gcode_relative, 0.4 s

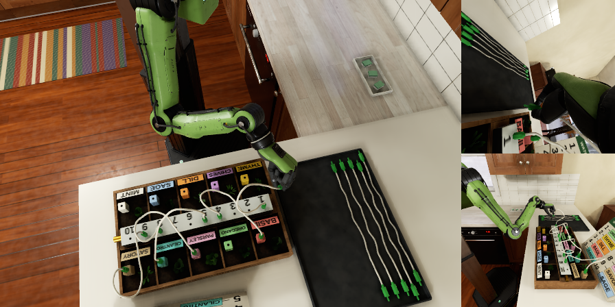R 549 -384 1108, 21 -51 -83, 97 3 23, 0, tips 15 36 124, 17 59 125, 6 45 64, -10 42 56. Base. Camera 569 -699 1934, -21 37 -90, 89 45 -2

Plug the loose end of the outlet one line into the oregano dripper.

G91 G1 X-4.9 Y-86.4 Z19.1 A-5.8 B-0.3 C-6.9 S0.1
